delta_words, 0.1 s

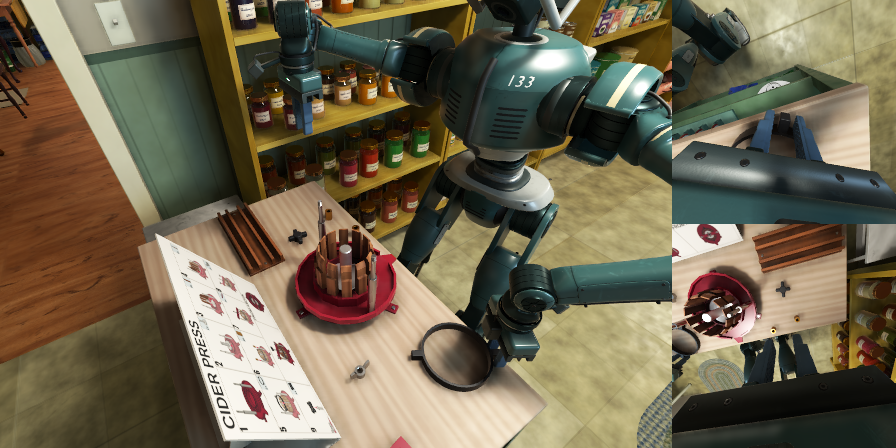R -84 344 728, 0 100 0, -52 0 85, 25. L 299 664 350, 0 100 0, 0 0 -100, 28. Base. Camera 1438, -2 66 75, 100 4 0

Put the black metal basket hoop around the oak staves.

L right 0 close 28 B500500500
